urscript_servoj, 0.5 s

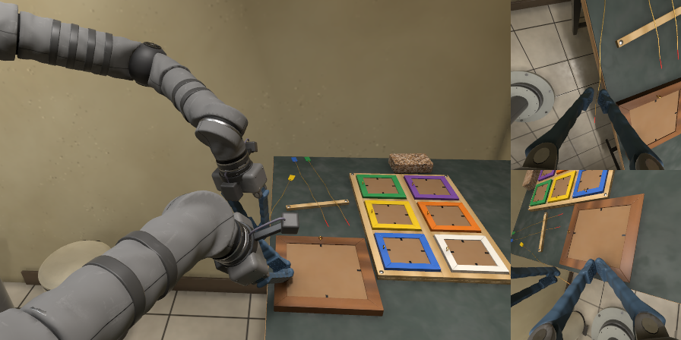R joints 64 37 -85 97 -147 53 -132, 633 -69 33, 51 39 -76, 24 -92 -32, 0. L joints 68 25 -86 88 -150 91 -82, 600 80 3, 26 -2 -97, 83 -51 23, 10. Camera 561 -569 538, 5 86 -51, 100 -6 -1
servoj([1.1196, 0.6515, -1.4890, 1.6968, -2.5575, 0.9301, -2.3041]) # right
rq_move(255) # right
servoj([1.1905, 0.4329, -1.5044, 1.5297, -2.6130, 1.5873, -1.4370]) # left
rq_move(234) # left

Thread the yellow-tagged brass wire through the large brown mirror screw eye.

servoj([1.1128, 0.6466, -1.4900, 1.6875, -2.5590, 0.9226, -2.3028]) # right
servoj([1.2011, 0.4600, -1.5658, 1.5899, -2.6536, 1.4930, -1.3148]) # left
